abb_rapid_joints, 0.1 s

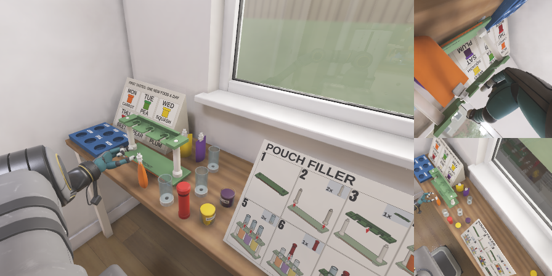R joints -76 81 -1 56 -109 78 48, 403 484 136, 87 -48 11, 48 88 0, 27, tips 13 12 104, 13 66 105, 6 37 62. Torso joints 549. Base. Camera 109 -46 532, 69 51 -51, 61 -79 4
MoveAbsJ [-75.9,81.3,-1.4,56.4,-109.4,77.8,47.5], vmax, fine, tool0;
g_MoveTo 26.8;
Set_thumb [12.6,12.1,104.5];
Set_index [12.9,66.0,104.9];
Set_middle [5.6,37.0,62.4];
Set_torso [549.0];
Set_base [0.0,0.0,0.0];

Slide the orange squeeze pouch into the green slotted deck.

MoveAbsJ [-76.4,80.7,-1.2,56.6,-109.0,78.2,47.0], vmax, fine, tool0;
g_MoveTo 26.9;
Set_thumb [12.7,12.2,104.5];
Set_index [12.9,65.7,104.9];
Set_middle [5.6,37.0,62.5];
Set_base [0.0,-0.2,0.0];
